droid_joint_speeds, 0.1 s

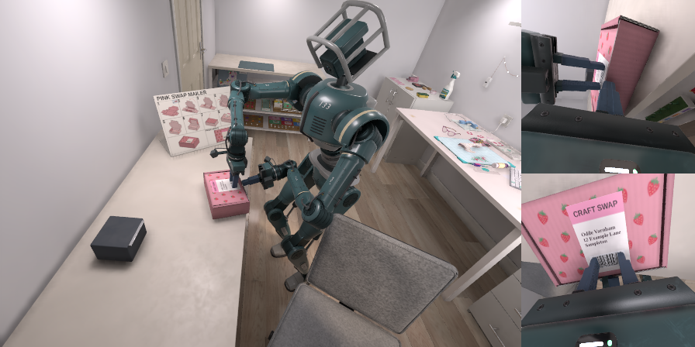R joints 89 7 -102 84 88 -77 79, 455 37 895, 6 0 -100, -1 -100 0, 34. L joints 43 24 -101 119 -39 -98 5, 404 37 881, 97 -3 -23, -23 1 -97, 0. Torso joints 400. Base. Camera 671 793 1551, -32 -73 -61, -94 33 10

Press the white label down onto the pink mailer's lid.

[0.20, 0.18, 0.16, 0.23, 0.14, -0.20, 0.01, 0.69, 0.00, 0.03, -0.01, 0.04, -0.01, -0.01, -0.01, 1.00, 0.000, 0.000, 0.000, 0.00]
